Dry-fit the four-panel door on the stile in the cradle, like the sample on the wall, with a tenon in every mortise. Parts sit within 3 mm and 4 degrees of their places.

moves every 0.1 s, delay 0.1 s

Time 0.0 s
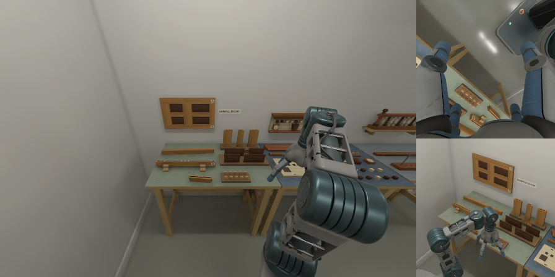C531 R586607352500600500400500495161t500407658i593500658m500593658r407500658e554555288

hold
R500497500
R500491500e500491500
R500484500e500483500
R500483500e500481500
R500489500e500487500
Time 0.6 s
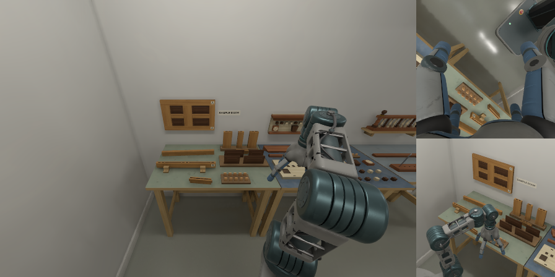C531 R586607352500600500400500495161t500407658i593500658m500593658r407500658e554554288

R500496500
hold
hold
hold
hold
B509500505
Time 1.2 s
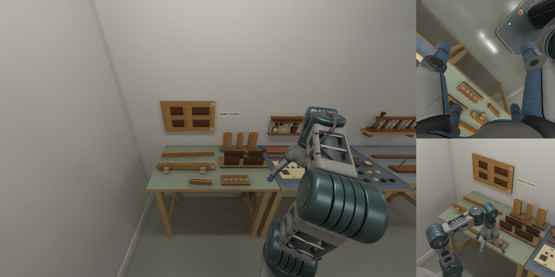C531 R586607352500600500400500495161t500407658i593500658m500593658r407500658e554555288

B523500512
B535501520
B538501522
B531501516
B516500507
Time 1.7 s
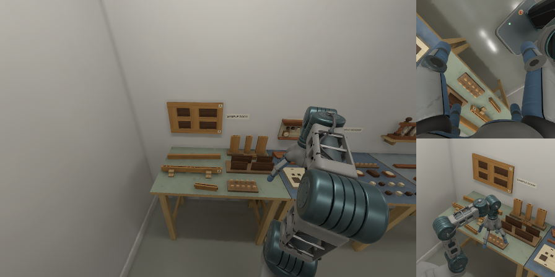C531 R586607351500600500400500495161t500407658i593500658m500593658r407500658e554554287

B508500501
B513500499
B524500499
B536500500
B546500500
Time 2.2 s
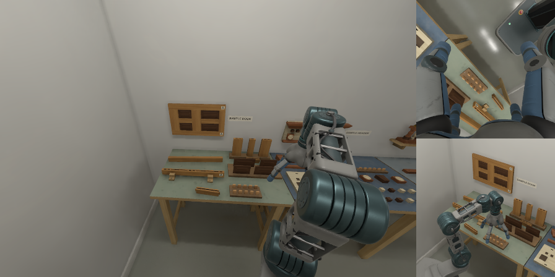C531 R586607352500600500400500495161t500407658i593500658m500593658r407500658e554555288

B553500500
B558500500
B561500501
B563500501
B562500501
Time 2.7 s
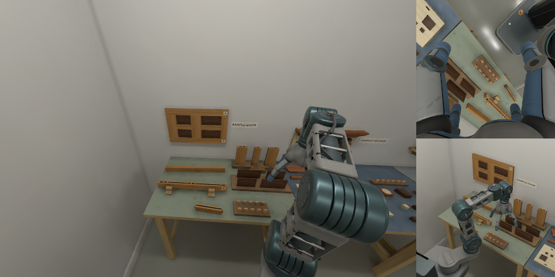C531 R586607352500600500400500495161t500407658i593500658m500593658r407500658e554554288

B559500500
B554500500
B547500500
B538500501
B528500500
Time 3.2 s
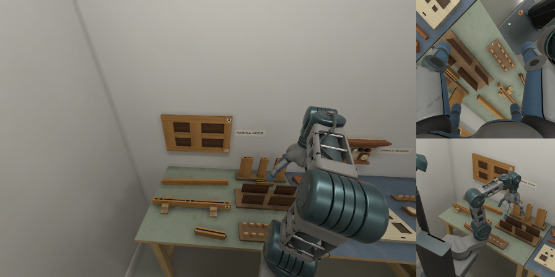C531 R586607351500600500400500495161t500407658i593500658m500593658r407500658e554554288

B517500500
B508500498
B512500489
B525499473
B536499461
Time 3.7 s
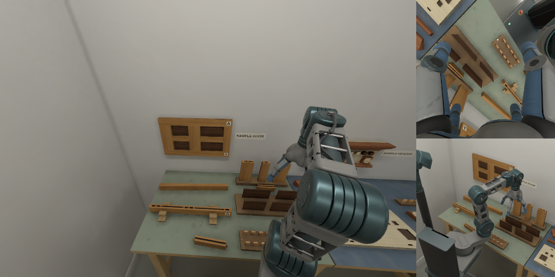C531 R586607352500600501400500495161t500407658i593500658m500593658r407500658e554555289

R501502503 B537499461
B528499471
B513500486
hold
R499498498
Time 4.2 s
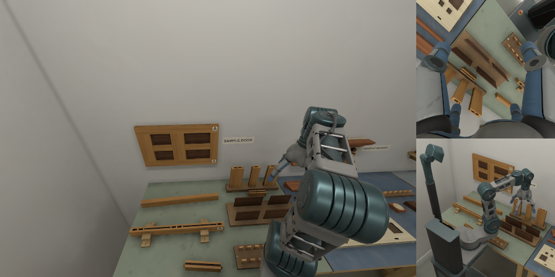C531 R586607351500600500400500495161t500407658i593500658m500593658r407500658e554554288

hold
hold
hold
hold
Ri502500499r498500499
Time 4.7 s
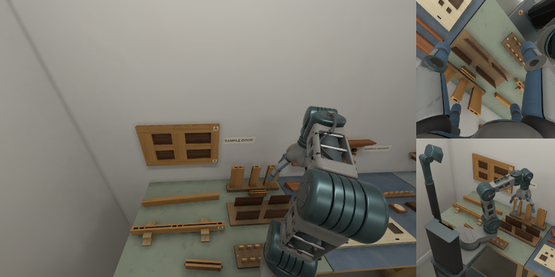C531 R586607352500600500400500495161t500407658i593500658m500593658r407500658e554554288

Ri510500495r490500495
Ri519500490r481500490
Ri519500490r481500490
Ri520500487r480500487
Ri514500490r486500490
hold
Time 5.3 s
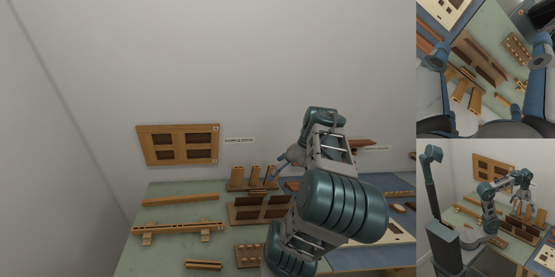C531 R586607352500600500400500495161t500407658i618500643m500593658r382500643e554554288

Ri506500495r494500495
hold
R499502503500502500500t500512500m500488500
R498506507500505500500
R496513513499509500500t500511500m500489500
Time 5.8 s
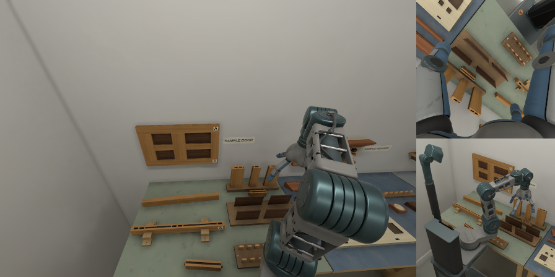C531 R586607352500600500400500497156t500413658i624500638m500588658r376500639e554554289

R495519517500513500500t500510499m500490499
R494523517500516500500t500511500m500490500
R493524512500517500500t500511500m500489500
R493526507500518500500t500512500m500489500
R494526502501518499500t500511500m500489500
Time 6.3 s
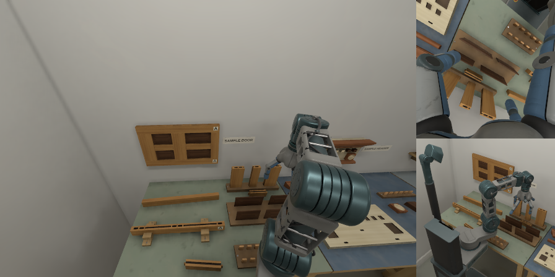C531 R583619360500600499403500524123t500430658i624500638m500572658r376500638e553554295

R495526495501518499500t500511500m500489500
R495526488500518500500t500512500m500489500
R495527483500518500500t500512500m500489500
R495527478500518500500t500512500m500489500
R494527473500518500500t500512500m500488500
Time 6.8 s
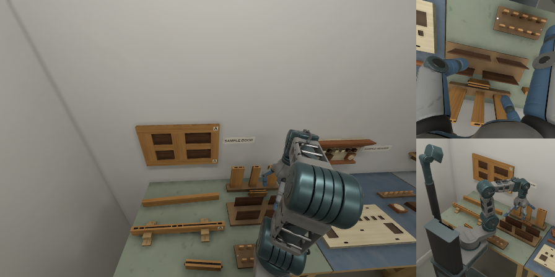C531 R580634355500600500417500556089t500448658i624500638m500556658r376500638e548555290

R495527470500519500500t500513500m500488500
R496528470500519500500t500513500m500487500
R496528470500518500500t500513500m500487500
R496524475500515500500t500513500m500487500e480504494
R497517482499511500500t500506500m500487500e471501510
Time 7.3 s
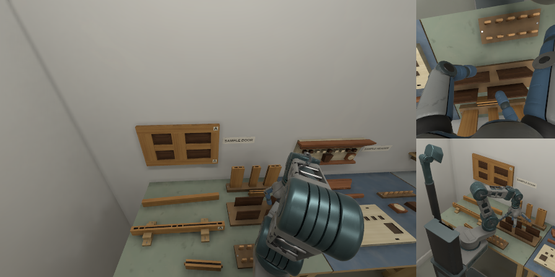C531 R578649339500600501441499580051t500468658i624500638m500538658r376500638e540557283

R497513487499509500500t500503499m500491499e466497523
R497512487499508500500t500512495i499500501m500483493r501500501e469495525
R498512485500508499500t500503500i500500499m500495500r500500499e477495520
R498517481500511499500t500509496i499500501m500485493r501500501e482495518
R496522476499515500500t500496502i501500499m500503503r499500499e487495519
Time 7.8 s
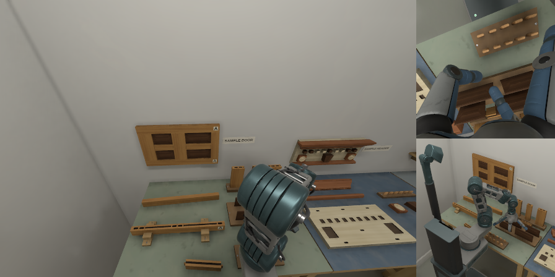C531 R576656331500600501455499589024t500479656i623500639m500522655r377500639e526555294

R495525472499518500500e493496516
R496527470499519499500
R496527470499518499500
R496526473500517500500
R497523480500513500500
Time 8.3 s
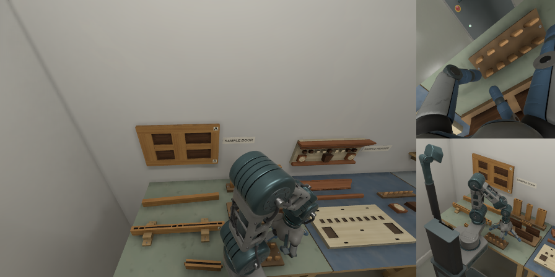C531 R574671316500600500485500599029t500476657i624500638m500524657r376500638e527554300

R499521489
R500514496499502499500
hold
hold
R500500500500500500500
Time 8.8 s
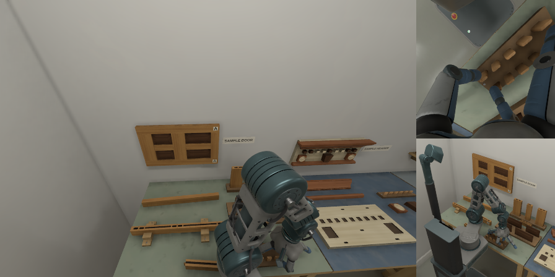C531 R573678312500600500495500600029t500476657i624500638m500524658r376500638e532555301

Rt500501500m500497500
R501503499t500504500m500495500
R503507499m500495500e507504500
R503510499t500504500m500495500e509506500
R501510499t500504500m500495500e509505501
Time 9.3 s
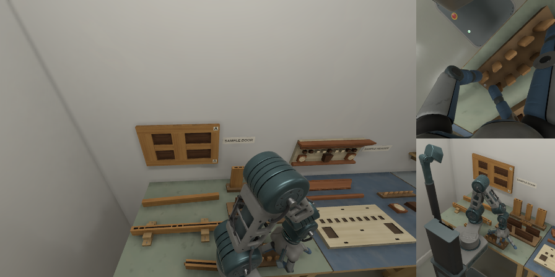C531 R574680312500600500495500600021t500479657i624500638m500520658r376500638e534556301

R501509500t500504500m500495500e507504501
R501507500t500504500m500495500e505504500
R499503500t500504500m500495500
Rt500504500m500495500
Rt500504500m500494500
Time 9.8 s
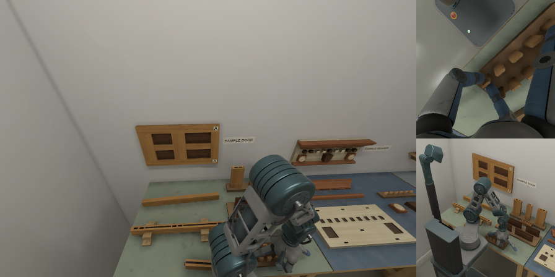C531 R574683312500600500495500600009t500485657i624500638m500513658r376500638e537558301

Rt500505500m500494500
Rt500509495i499500501m500484491r501500501
Rt500524483i496500504m500464470r504500504
Rt500534470i493500506m500451446r507500506
Rt500535469i493500506m500451444r507500506
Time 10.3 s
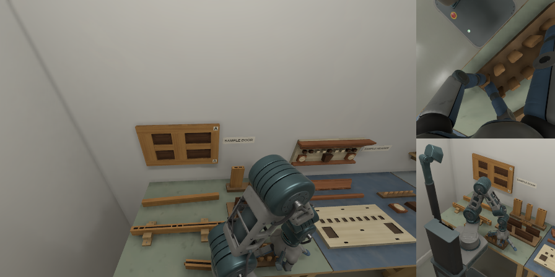C531 R574683312500600500495500600001t500489656i621500641m500509657r379500641e536558301

R500494500t500535471i493500505m500451445r507500505
R500485499i493500505r507500505e485497493
R499475499i493500505r507500505e474496488
R495468500t500534472i493500505r507500505e468494486
R480473504501500500500i493500505r507500505e462494483
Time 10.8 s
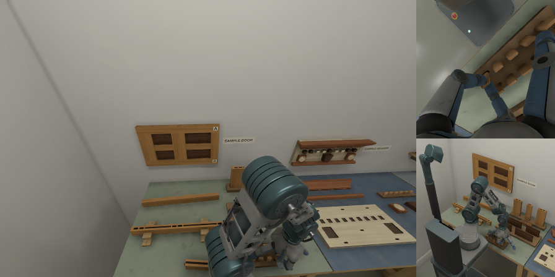C531 R574676312500600500495500600000t500489655i612500648m500509657r388500648e526556297

R460484507i493500505r507500504e458496478
R447492508501500500500i493500504m500451445r507500504e458498472
R445495508501500500500i496500502e463498467
R445496508502500500500i499500500r505500503e470499465
R445496508i498500501r505500502e476499464
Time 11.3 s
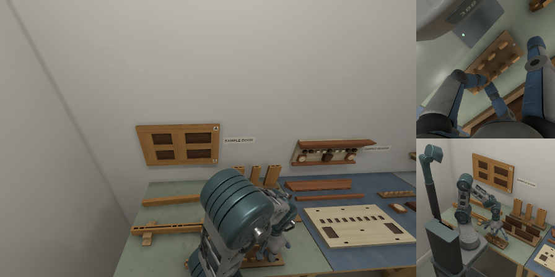C531 R551669316501600502495498600000t500489655i603500654m500508657r397500653e506554281

R445496509i496500502e483500465
R445496509501500501500e489501469
R445496508502500501500e492500473
R445495509e494500479
R445495509501499500500i498500501r501500501
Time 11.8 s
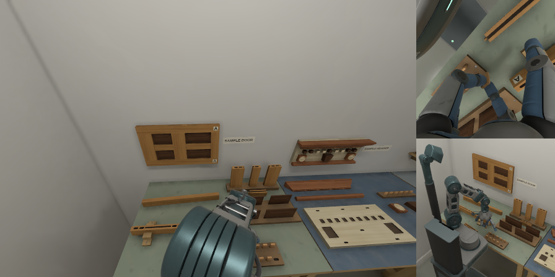C531 R521666320501600505495495600000t500489655i600500655m500508657r402500655e499554266

R445496509502500500500
R445496509
R445496508502500501500
R445496509
R445496509
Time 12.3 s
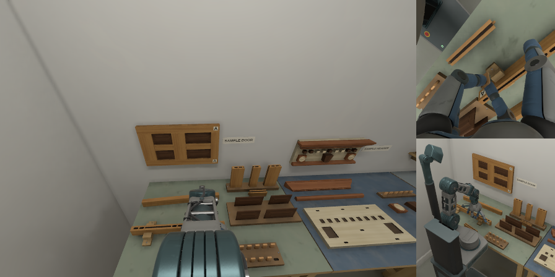C531 R491664325502600507495493600000t500489655i598500656m500508657r403500656e495555264

R445495509501499501500
R446495509502499501500
R446496509
R445496509501500500500
R445496509501500500500
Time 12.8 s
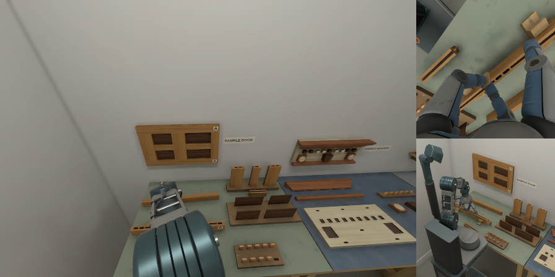C531 R461661330502600509495491599000t500489655i598500656m500508657r403500656e486558271

R446496509
R446496509501500501500t500534473m500451444
R445495509
R445495509e471518513
R446496509501499501500
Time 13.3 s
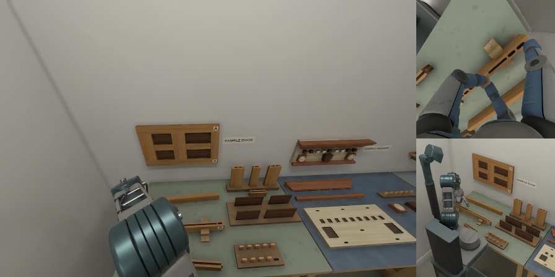C531 R431659335502599510495490599000t500489655i598500656m500508657r403500656e471565280

R452504507503499501500
R461515507504500501500
R477522504
R491523502502500501500
R500516500
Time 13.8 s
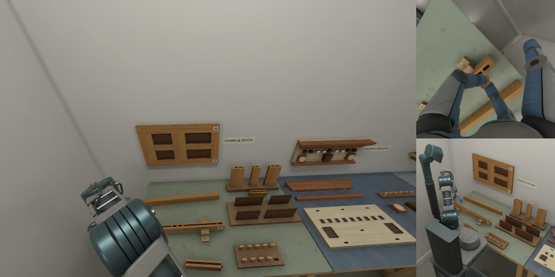C531 R411665338502599513495487599000t500489655i598500656m500508657r403500656e459574285

hold
hold
R500499501500500500500
hold
R500501500
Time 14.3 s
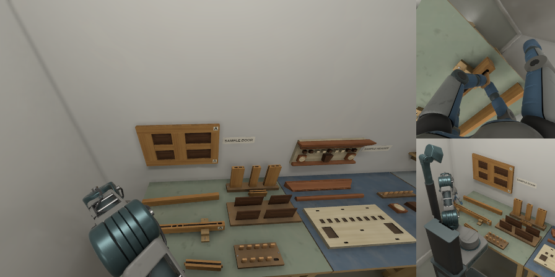C531 R411668338502599514495486599000t500489655i598500656m500508657r403500656e459575285

R500502500t500533474m500450443
R500504501
R500506502499500500500
R500508501498500500500
R501508501497500501500
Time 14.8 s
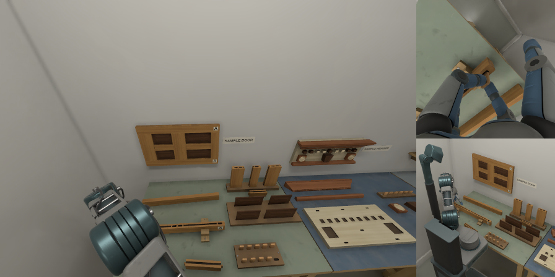C531 R411670339502599513495487599000t500489655i598500656m500508657r403500656e458576287

R502508501496500501500
R502511500
R501515500
R501518499
R502522499t500535472m500451446
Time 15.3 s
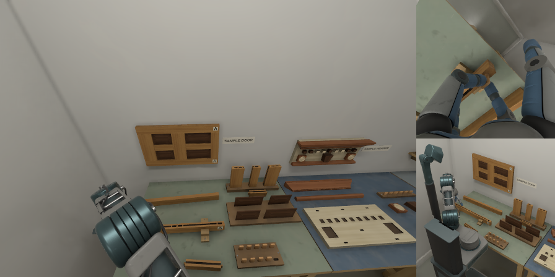C531 R411673339500599510495490599000t500489655i598500656m500508657r403500656e458577289

R502525498
R502525498
hold
R502517498
hold
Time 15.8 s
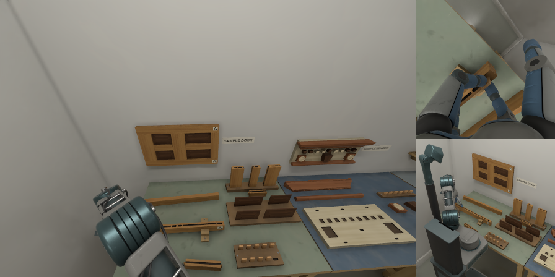C531 R410676339500599511495489599000t500490655i598500656m500509657r403500656e457578290

hold
R501508499t500523484m500462469
R500501501t500506497m500490494
R500499501t500498500m500501500
Rt500497500m500503500
Rt500493500i503500498m500508499r497500498
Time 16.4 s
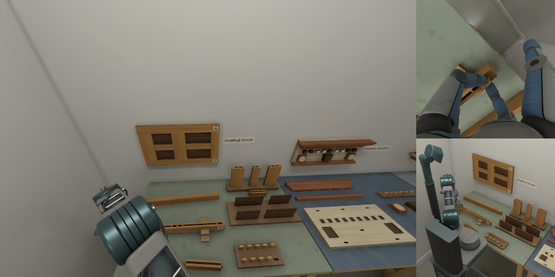C531 R411676339501600509495491599006t500488655i598500656m500512658r403500656e458578290

R500499500t500486501i514500492m500514499r485500492
R500491500t500487502i517500490r482500489
R502481500t500494502i517500489m500508500r482500488
R507471499i513500490m500502500r487500490
R515467498499500500500i509500492r490500492e515485489
